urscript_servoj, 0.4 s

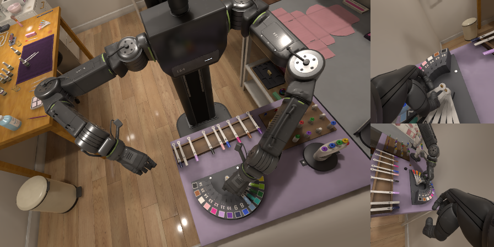R joints 70 87 -66 123 100 -58 -15, 425 -294 214, 0 0 -100, 67 74 0, 10, tips 15 23 91, 15 56 91, 5 37 62, -8 34 55, -18 32 50. L joints 83 16 -106 71 110 -38 -20, 550 -44 53, -15 -3 -99, -40 92 4, 0, tips 14 -29 90, 16 -47 92, 5 -36 60, -8 -34 53, -18 -33 48. Torso joints 696. Base. Camera 684 -107 809, -51 -2 -86, 30 93 -20
servoj([1.2252, 1.5265, -1.1584, 2.1432, 1.7462, -1.0076, -0.2590]) # right
rq_move(222) # right
set_thumb([0.015, 0.023, 0.091]) # right
set_index([0.015, 0.056, 0.091]) # right
set_middle([0.005, 0.037, 0.062]) # right
set_ring([-0.008, 0.034, 0.055]) # right
set_little([-0.018, 0.032, 0.050]) # right
servoj([1.4433, 0.2743, -1.8588, 1.2313, 1.9219, -0.6686, -0.3527]) # left
rq_move(255) # left
set_thumb([0.014, -0.029, 0.090]) # left
set_index([0.016, -0.047, 0.092]) # left
set_middle([0.005, -0.036, 0.060]) # left
set_ring([-0.008, -0.034, 0.053]) # left
set_little([-0.018, -0.033, 0.048]) # left
set_torso([0.696])
set_base([0.000, 0.000, 0.0000])

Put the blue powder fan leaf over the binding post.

set_ring([-0.008, 0.034, 0.056]) # right
servoj([1.3922, 0.2612, -1.8480, 1.1878, 1.9191, -0.6536, -0.3837]) # left
set_thumb([0.015, -0.032, 0.089]) # left
set_index([0.016, -0.044, 0.090]) # left
set_base([0.000, 0.000, 0.0002])
